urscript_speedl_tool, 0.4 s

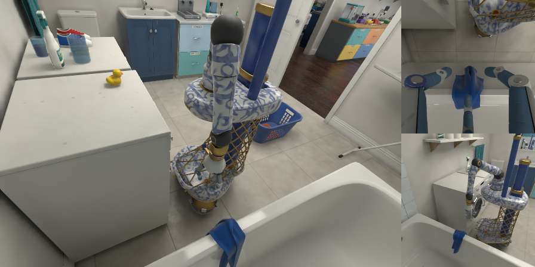R 125 706 511, -1 100 1, 100 1 -5, 71, tips 0 -43 146, 37 22 146, -38 22 147. Camera 1388, 8 66 75, 99 -12 0

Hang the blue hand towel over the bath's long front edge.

halt
